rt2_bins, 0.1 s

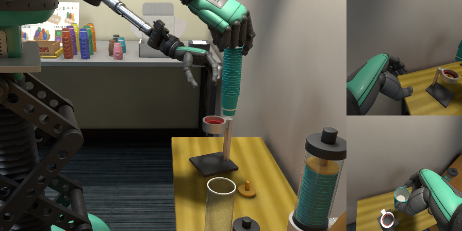R 446 -306 318, 39 25 -89, 55 -84 0, 23, tips 15 20 124, 15 70 125, 7 45 63, -10 42 56, -22 41 51. L 503 -72 172, -5 -70 -72, -90 34 -28, 41, tips 15 -19 124, 21 -75 125, 4 -75 125, -12 -76 122, -27 -78 109. Camera 75 -888 456, 35 85 -39, 93 -37 1

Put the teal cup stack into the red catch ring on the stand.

0 128 140 127 128 128 130 235 128 128 128 128 128 128 128 128 128 128 128 128 128 128 128 128 128 128 128 128 128 146 128 128 128 128 128 128 128 128 128 128 128 128 128 128 128
